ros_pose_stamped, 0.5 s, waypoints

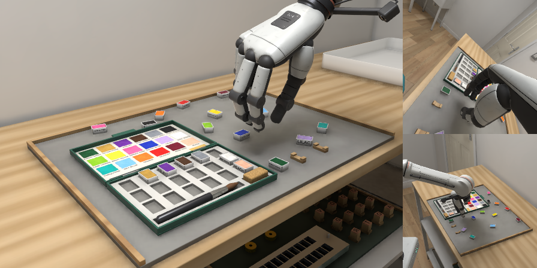R 451 223 80, 11 10 -99, -38 93 6, 30, tips 21 41 176, 34 92 178, 9 92 178, -14 57 94, -30 56 85. Base. Camera -175 458 339, 90 -17 -41, -19 -98 -1
pose: {position: {x: 0.4514, y: 0.2228, z: 0.0800}, orientation: {x: -0.189, y: 0.979, z: 0.041, w: 0.063}}
gripper: {position: 0.0299}
thumb: {thumb_x: 0.0210, thumb_y: 0.0409, thumb_z: 0.1765}
index: {index_x: 0.0337, index_y: 0.0921, index_z: 0.1782}
middle: {middle_x: 0.0090, middle_y: 0.0920, middle_z: 0.1778}
ring: {ring_x: -0.0141, ring_y: 0.0571, ring_z: 0.0936}
little: {little_x: -0.0301, little_y: 0.0555, little_z: 0.0849}
base: {forward: 0.0000, left: 0.0000, turn_left: 0.000}

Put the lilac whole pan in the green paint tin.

pose: {position: {x: 0.4797, y: 0.1503, z: 0.0562}, orientation: {x: -0.323, y: 0.946, z: 0.007, w: -0.002}}
gripper: {position: 0.0298}
thumb: {thumb_x: 0.0212, thumb_y: 0.0408, thumb_z: 0.1764}
index: {index_x: 0.0337, index_y: 0.0918, index_z: 0.1782}
ring: {ring_x: -0.0142, ring_y: 0.0577, ring_z: 0.0936}
little: {little_x: -0.0297, little_y: 0.0556, little_z: 0.0850}
